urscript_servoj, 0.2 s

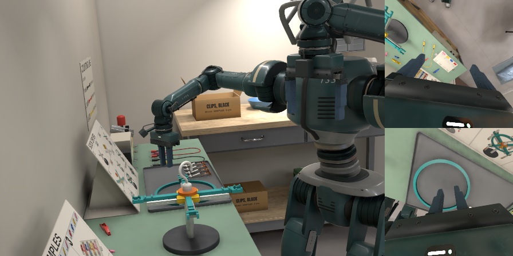R joints 71 98 -84 109 -92 76 5, 319 -501 971, 1 0 -100, 12 -99 0, 26. L joints 132 45 -104 92 -60 106 -133, 433 238 1272, 0 0 -100, 0 100 0, 110. Torso joints 464. Base. Camera 1218 805 1476, -60 -76 -23, -77 63 -7
servoj([1.2314, 1.7127, -1.4642, 1.9069, -1.6063, 1.3344, 0.0796]) # right
rq_move(194) # right
servoj([2.3011, 0.7936, -1.8098, 1.6053, -1.0516, 1.8423, -2.3177]) # left
rq_move(0) # left
set_torso([0.464])
set_base([0.000, 0.000, 0.0000])

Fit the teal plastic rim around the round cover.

servoj([1.1635, 1.7541, -1.5406, 1.7952, -1.5851, 1.1886, -0.0937]) # right
set_base([0.000, 0.000, 0.0001])
